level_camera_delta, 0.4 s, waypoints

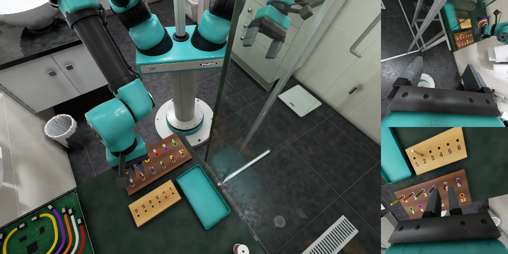R -158 530 167, 13 95 -28, -91 0 -41, 18. L 218 366 498, -34 65 -68, -89 -46 0, 86. Camera 630, 0 86 51, 100 0 0

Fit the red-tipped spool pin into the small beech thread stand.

R500537500500499500500 L500500500
